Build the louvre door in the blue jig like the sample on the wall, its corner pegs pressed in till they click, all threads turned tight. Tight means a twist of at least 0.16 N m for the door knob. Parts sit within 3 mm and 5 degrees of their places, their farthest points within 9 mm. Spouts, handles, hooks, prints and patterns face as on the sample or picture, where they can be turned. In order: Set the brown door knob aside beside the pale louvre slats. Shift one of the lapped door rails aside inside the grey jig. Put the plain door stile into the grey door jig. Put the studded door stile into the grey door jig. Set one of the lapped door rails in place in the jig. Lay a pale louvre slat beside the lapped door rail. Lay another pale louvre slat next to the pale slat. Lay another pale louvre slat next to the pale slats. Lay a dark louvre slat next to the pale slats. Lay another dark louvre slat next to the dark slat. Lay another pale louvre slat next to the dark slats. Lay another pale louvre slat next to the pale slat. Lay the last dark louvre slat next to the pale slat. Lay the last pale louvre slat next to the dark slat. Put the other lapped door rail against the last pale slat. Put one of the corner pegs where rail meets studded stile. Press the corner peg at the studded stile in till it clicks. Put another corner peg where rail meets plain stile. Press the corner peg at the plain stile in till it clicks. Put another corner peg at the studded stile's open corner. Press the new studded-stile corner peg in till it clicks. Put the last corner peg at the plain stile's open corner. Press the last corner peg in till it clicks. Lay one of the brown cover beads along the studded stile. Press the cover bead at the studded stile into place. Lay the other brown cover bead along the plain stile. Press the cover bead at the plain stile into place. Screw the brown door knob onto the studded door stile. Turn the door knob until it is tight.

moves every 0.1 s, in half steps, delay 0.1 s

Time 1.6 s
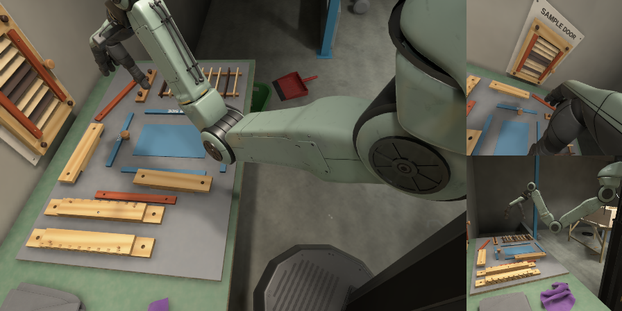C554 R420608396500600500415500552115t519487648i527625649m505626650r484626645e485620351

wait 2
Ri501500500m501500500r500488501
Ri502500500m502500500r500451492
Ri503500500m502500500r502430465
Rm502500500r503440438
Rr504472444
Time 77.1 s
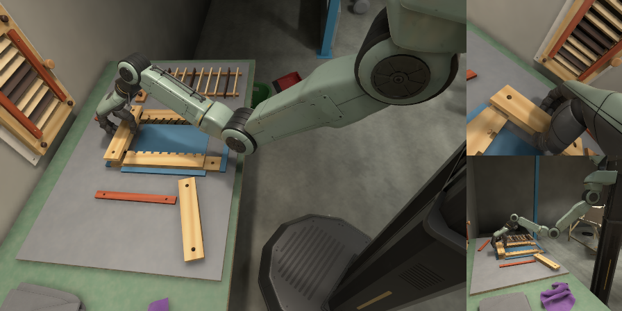C554 R390669406499600497401499511044t519523648i531587650m508587650r487551567e494638370

R501510504
R501502504503500500500
R501498501504500499500
R500500497506500500500
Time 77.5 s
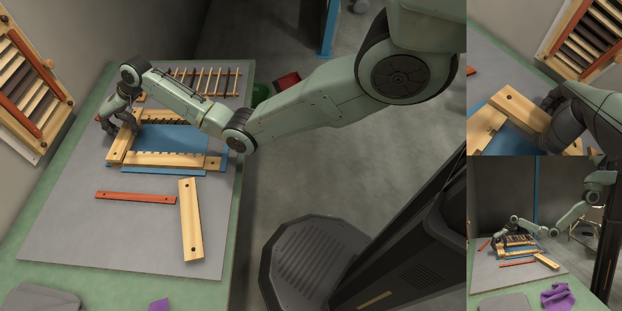C554 R390671407499600498401499511044t519523648i531587650m508587650r487551567e494638370

R503500497
R506502497
R504506499
R500512500
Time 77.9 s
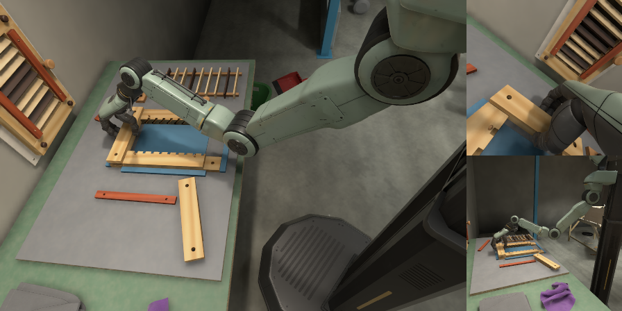C554 R391671406498600500401498511044t519523648i531587650m508587650r487551567e495639369

R500514500
R500512500
hold
hold
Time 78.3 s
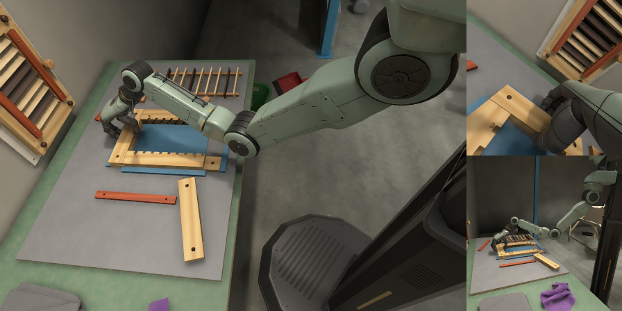C554 R390674406499600500401499511044t519523648i531587650m508587650r487551567e495640369

hold
R500500500t501520496i499490498m500491498
Rt500507499i500497499m500497499
Rt500499500i500501500m500501500
hold
Rt500499500i500501500
Rm500501500
Rt500498500i500503500m500503500
Rt500495500i500506500m500507500r500499504
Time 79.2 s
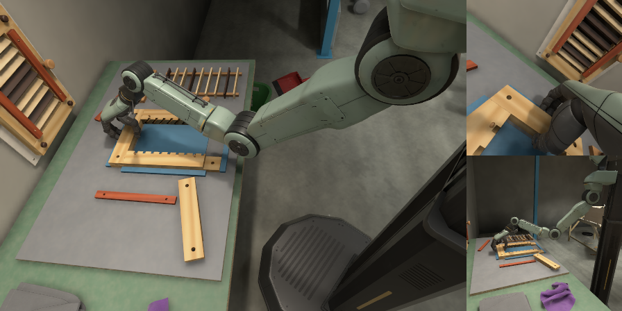C554 R390674406498600500401498511049t519521649i531589650m508589650r487551567e495640369

Rm500505500r500498507
Rt501498500r500498509
R500496500r500499507
R500476500r500499505
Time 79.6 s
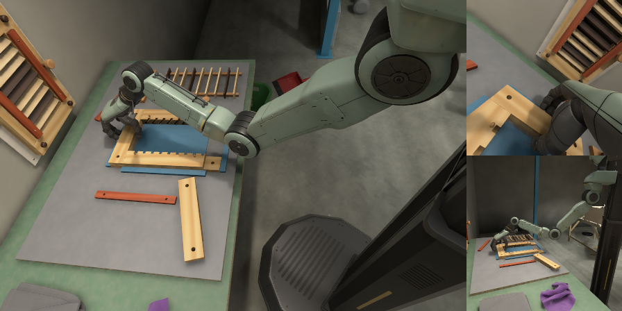C554 R390674406499600500401499511059t519517648i531594650m508594650r487549575e495640369

R500456500r500500503
R500448500r500500502
R501452499
R500470500
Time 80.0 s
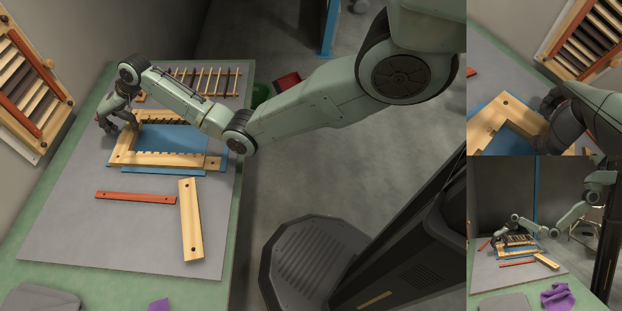C554 R390665406498600500401498511058t520517648i531594650m508594650r487549579e493638370

hold
hold
hold
R510490520t500502500i499498500m500498500
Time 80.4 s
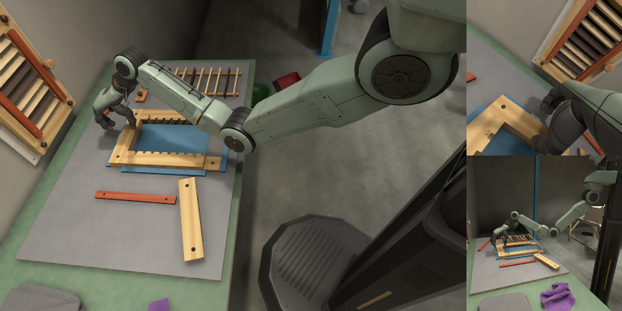C554 R390663406498600500401498511058t520517648i531594650m508594650r487549579e493637370

R520482544t500505500i499495500m500495500
R536484573500500503500t500509500i500492500m500491500
R544494594500500506500t500511500i500490500m500490500
R550500606500500506500t500511500i500489500m500489500
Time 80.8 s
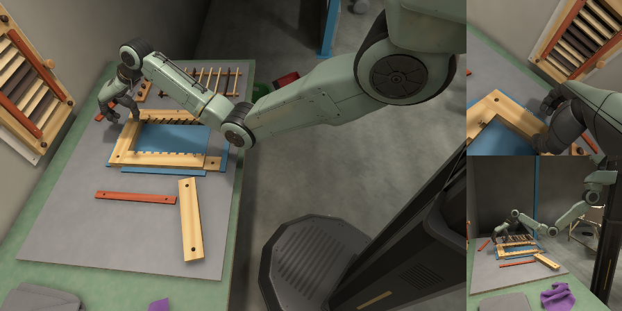C554 R396660418497600500401497511046t520523649i531588650m508588650r487549579e496636378

R551502608501500504500t500510500i500489500m500489500
R551502608501500504500t500509500i500489500m500489500
R551504608501500504500t500509500i500495500m500495500
R552504609501500504500t500503500i500496500m500496500
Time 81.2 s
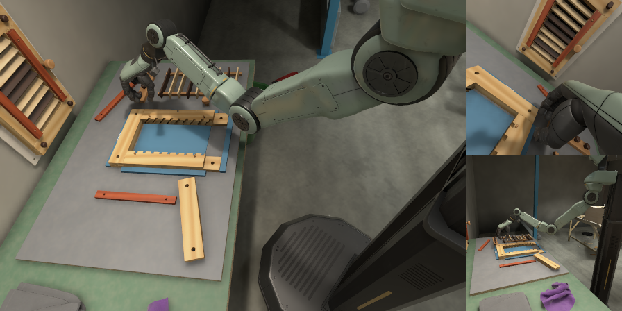C554 R407661442493600500401493511020t520535649i531575650m508574650r487549579e501633389

R551504608501500504500t500503500m500499500
R550508603501500504500t500504499i500496499m500496499
R544516594501500504500t500501500i500499500m500499500
R536532573501500504500t500501500
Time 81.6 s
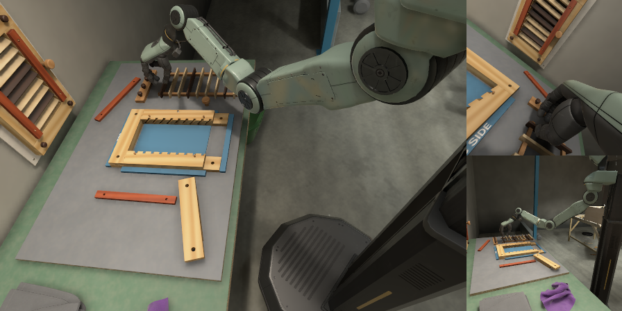C554 R418662465490599501401490510012t520540648i531571650m508571650r487549579e506626402

R524548551m500501500
R511554525501502501500m500501500
R502546509
R500528500
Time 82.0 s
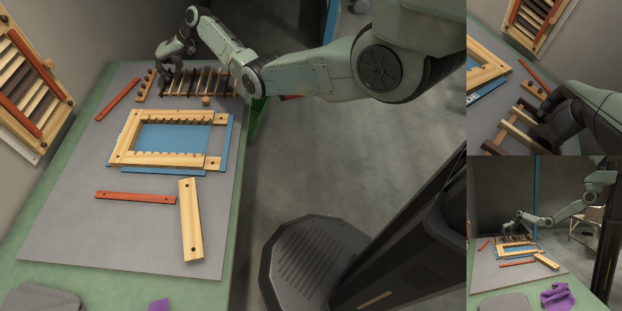C554 R422672475488599500401488511013t520540649i531572650m508572650r487549579e508624405

R500508497
hold
hold
hold
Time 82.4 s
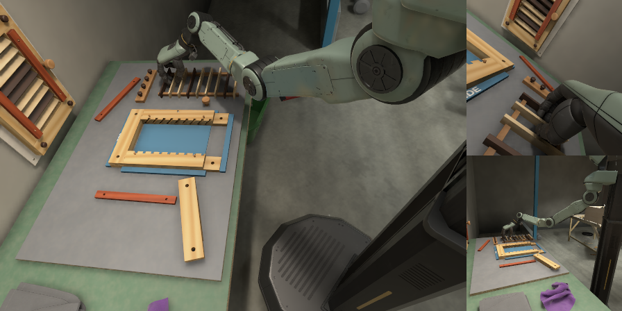C554 R422674474488599501401488511012t520540649i531572650m508572650r487549579e508624405

Rm500501500
hold
R497502500
hold
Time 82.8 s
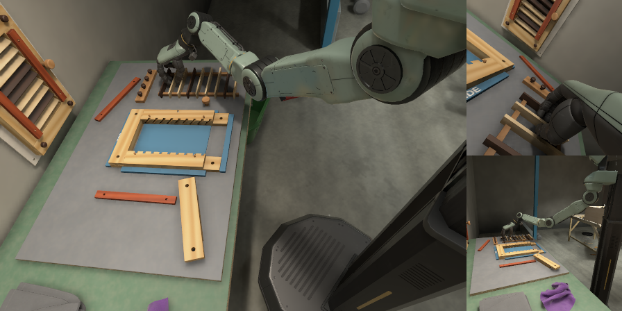C554 R422675474488599501401488511013t520540649i531572650m508572650r487549579e508624405

hold
hold
Rt500503500i500496500m500497500
Rt500505500i500495500m500496500
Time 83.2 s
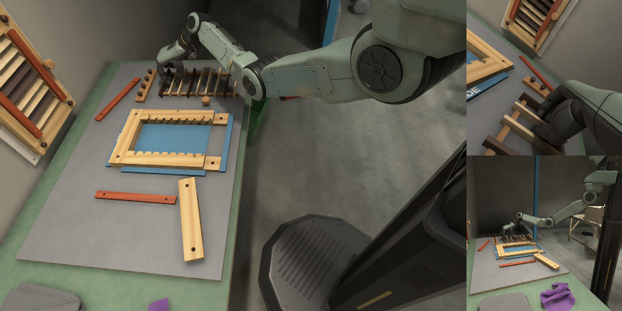C554 R422675474488599501401488511013t520540649i531572650m508572649r487549579e508624405

Ri500494500m500496500
Rt499504500i500494500m500496500
Rt499499500i500498500m500496500
Ri500500499m500495500
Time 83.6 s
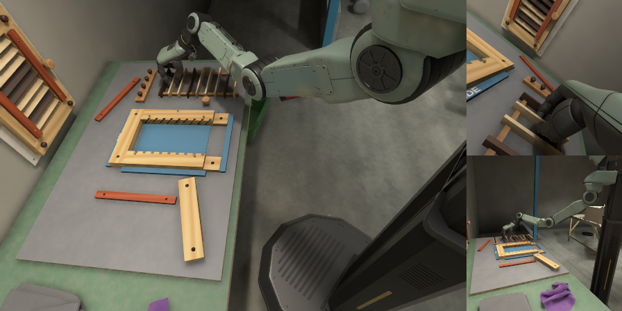C554 R422675474488599501401488511004t520544649i531566651m508567650r487549579e508624405

Rt500502499i499498499m500501500
Rt501507498i499495499m500500499
Rt501511497i499494499m500498498r500500497
Rt501512497i499493498m500495498r500500496
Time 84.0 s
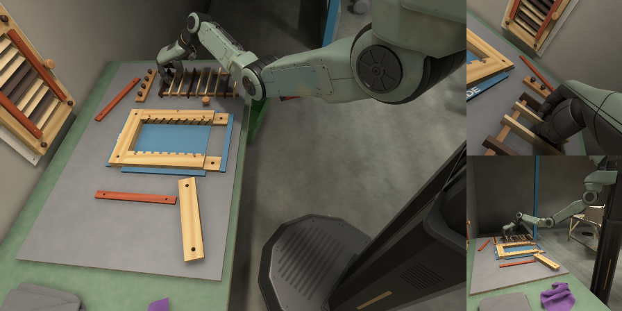C554 R422675474488599501401488511003t520544649i531565650m508567650r487549579e508624405

R500486500
R500462500r500500497
R499448487501500504500r500500497
R496444463501500510500r500500497
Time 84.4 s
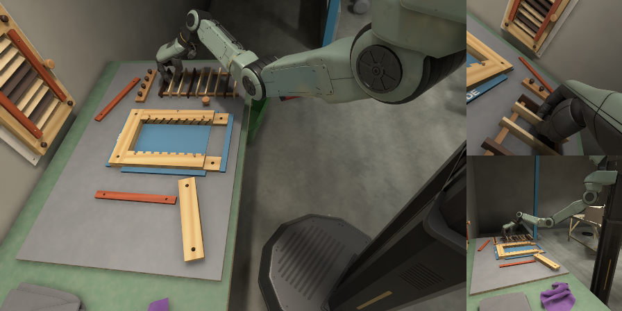C554 R422669474488599501401488511002t519544649i531564650m509566650r487549575e509625404

R495452443501500516500r500501497
R491466427500500521500r500501497
R486484413500500527500
R484494401500500530500r500501497
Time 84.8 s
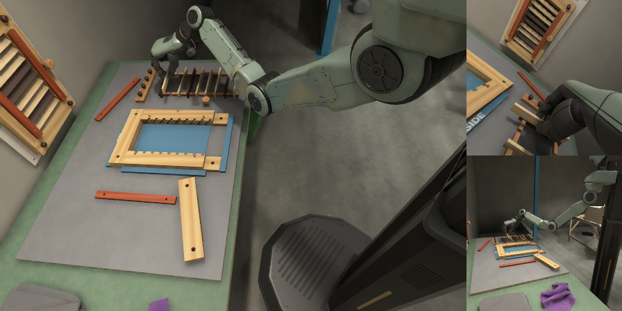C554 R420660461474597503404474511002t519544649i531564650m509566650r487550571e514639392

R486498392501500531500
R485498384501500534500
R484498383500500535500r500502498
R485500384500498535500
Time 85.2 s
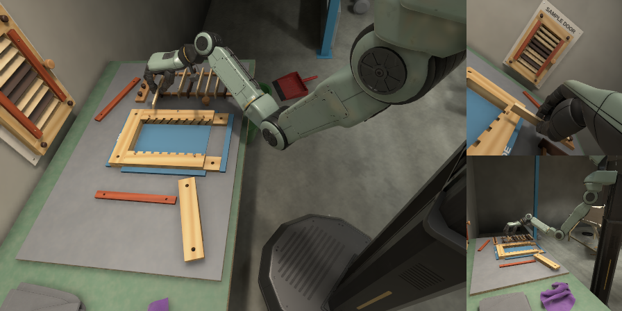C554 R415658437452588504413452511002t519544649i531564650m509566650r487550568e524653372

R483502386501498534500
R483510389501500534500
R483522391500500533500
R489536416499500525500
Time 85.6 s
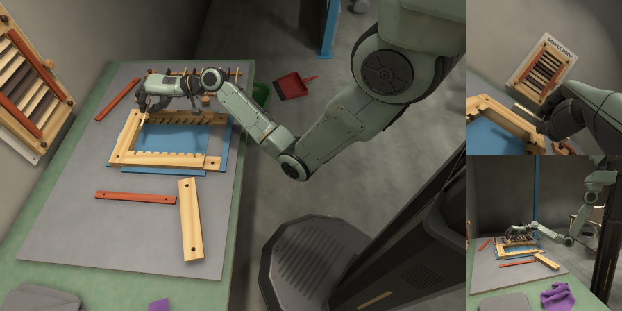C554 R411659413432573505428432511002t519544649i531564650m509566650r487552567e535661354

R494546454501500516500
R498540483
R499520496
R499506499499500501500
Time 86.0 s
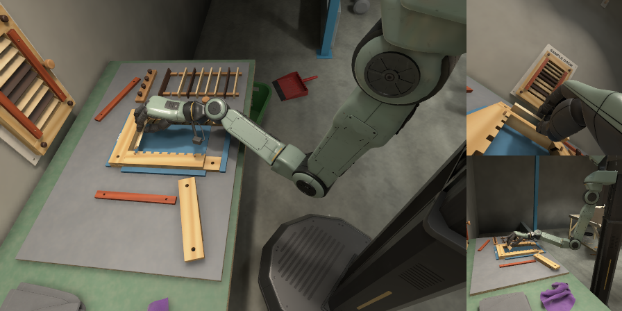C554 R410666404425566506435425510002t519544649i531564650m509566650r487552567e540663350

R500500500
hold
R500500500497502497500
R496498498490504492500
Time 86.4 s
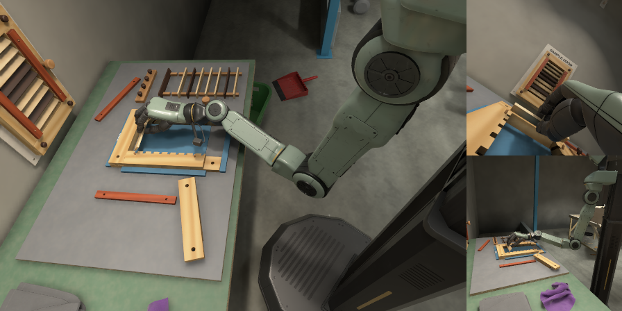C554 R410666404425566505435425511002t519544649i531564650m509566650r487552567e540663349

R496498498490506492500
R499506499t502511496i498493497m499497498
R500512500
R501514501
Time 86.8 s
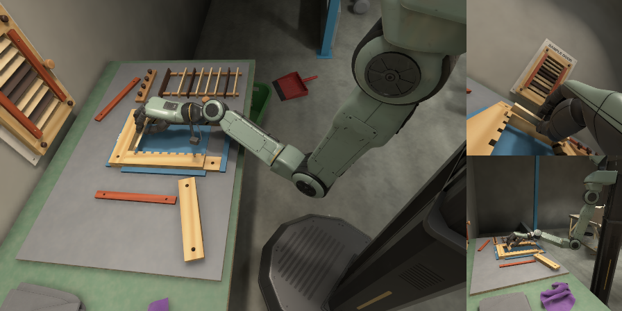C554 R409667404428569504433428517002t519544649i531564650m508566649r487552567e539663349

R501508501
R501504501
R500502503503500500500
R500504500504500499500
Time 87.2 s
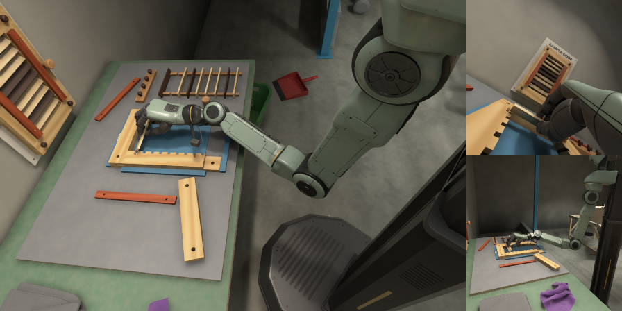C554 R409669404427569505433428516002t519544648i531564650m508566649r487552567e539663349

R501506499504500499500
R500506497506500500500
R499506499506500500500
R496508498503500503500
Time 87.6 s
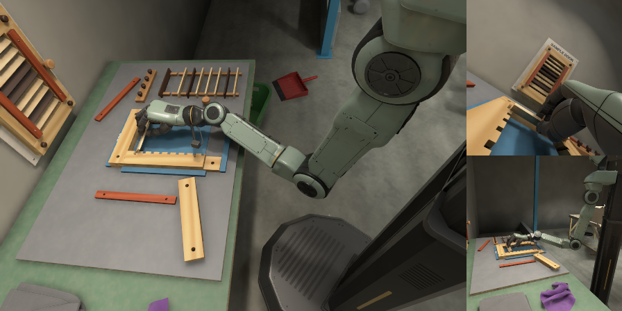C554 R409670404428569507433427514002t519545648i531564650m508566649r487552567e540663349

R493510501501500504500
R490512501501500507500
R487514501501500507500
R486514502
